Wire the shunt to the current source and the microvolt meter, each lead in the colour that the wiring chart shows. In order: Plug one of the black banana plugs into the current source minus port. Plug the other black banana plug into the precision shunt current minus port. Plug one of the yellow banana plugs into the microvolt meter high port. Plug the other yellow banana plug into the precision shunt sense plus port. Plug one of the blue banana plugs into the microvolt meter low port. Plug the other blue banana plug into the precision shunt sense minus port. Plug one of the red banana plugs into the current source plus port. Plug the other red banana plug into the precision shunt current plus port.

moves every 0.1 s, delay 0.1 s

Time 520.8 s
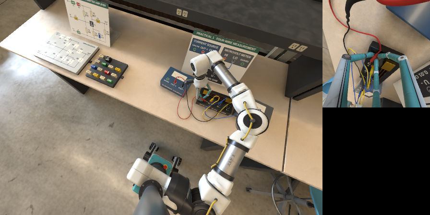C569 R571700342530593479552503585014t500484699i507507698m489507700e588622277

Rt500512496i489491495m516491493
Rt500519493i480486490m524486489
Rt500518493i478485489m522486489
Rt500518493i482487491m519484490
Rm519483490
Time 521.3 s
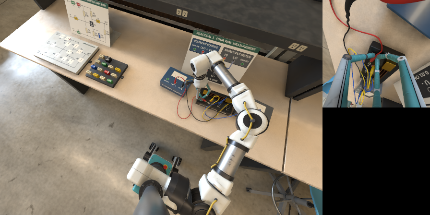C569 R571700342530593478552503585005t500488698i504505697m495506697e588622277

hold
Ri482486491m519482490
hold
R501501498
R501493498m518481489
R501484497501501499500
R499474497504503498500t500514495i486489493m515484491
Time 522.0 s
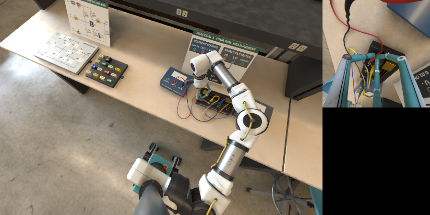C569 R571700342530593478552504585004t500488698i503505697m495506698e588622277

R498469496510507496500t500511496i490492495m514490493
R497471495518512493500
R497477493526517491500
R497482492532520491500e518469468
R497486492536521492500
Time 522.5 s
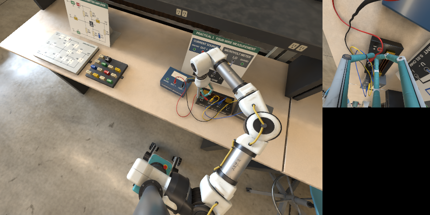C569 R571689341535593491562485577004t500488698i503504697m494505698e591613270

R498489492537521494500
R498491493538521497500
R498493493539520500500
R498495493539519503500
R498497494539517505500
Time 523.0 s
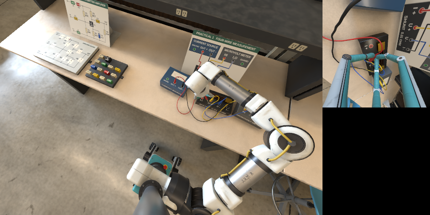C569 R572685341545586524576449541004t500488698i503504697m494505698e598602257

R498499494539516507500
R498501495540515509500t500513496i489491494m515490493
R499502495540513511500t500515495i486489493m518488491
R499504496539511513500t500517494i484488491m520487490
R500506496537509514500t500518494i483487491m521486489
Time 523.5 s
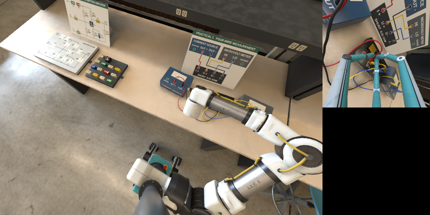C569 R572683341548566558584448489004t500488698i503504697m494505698e603600249

R500507497533507514500
R500508499528504512500
R500511501520503508500e510523508
R500514502511501505500t500514495i486489492m517488491e504519509
R499511502t500511497i490491495m513490494
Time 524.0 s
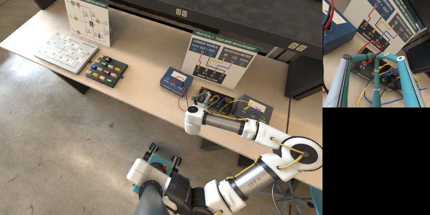C569 R572685341545539580589480460003t500489698i503504697m495505698e609610251

R499505501502500500500
hold
Rt500511497m514491494
Rt500509497i486493494m515492494
Rt500496502i502503502m498502502
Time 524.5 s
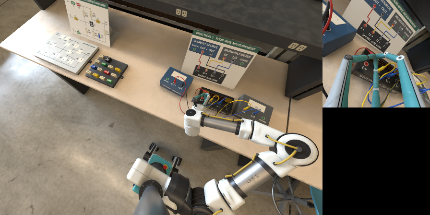C569 R573688342545536582589483459000t500493697i504501697m496501697e609613253

Rt500499503i500501503m501500502
Rt500500502m502500501
Rt500504500i496499500m504499500
R498498500t500499500i502502500m498502500
R498495501497499499500t500493500i507505499m493505499
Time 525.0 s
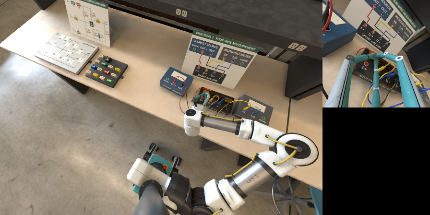C569 R573688342545536582589483459000t500492700i505503700m495503700e609613253

R499492503492498496500t500491500i509505499m491505499
R500489505485497493500
R500489508478495490500t500498500
R499488512471491487500
R499489515466487486500
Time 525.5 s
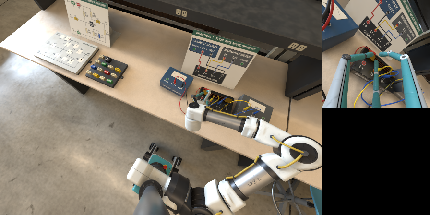C569 R573685344545547576589468467021t500483700i514508699m486508699e607607251

R500489517463484486500
R500491518462482488500
R500492519462479489500
R500493520462477491500
R501496521462475493500
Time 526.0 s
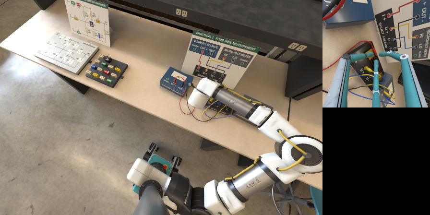C569 R574684350541574553582445513021t500483700i515508699m485508699e602600250

R501497521463474495500
R501500521464472498500
R501500521465471500500
R502503520466470502500
R502504520468470504500
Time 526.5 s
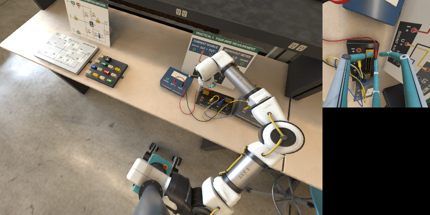C569 R574684356532591525566460564021t500483700i515508699m485508699e596606262

R502506518472472505500
R501508516477476506500
R500511511484483505500
R500513507490489503500
R500509503
